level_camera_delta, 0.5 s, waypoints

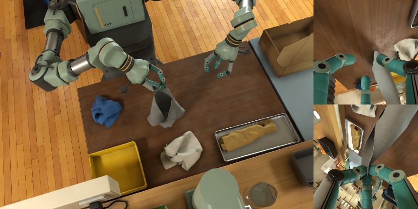R -49 867 475, 69 71 -17, -2 25 97, 0, tips 0 -6 145, 7 7 146, -5 6 145. L 176 964 594, -35 91 -25, 59 0 -81, 44, tips 0 30 146, 26 -15 147, -26 -15 146. Base. Camera 1953, -7 91 42, 100 7 0

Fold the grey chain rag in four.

R490529538500500500499t500510494i495493496m503495497 L500500500500500500501t500500500i500500500m500499500 B500500500
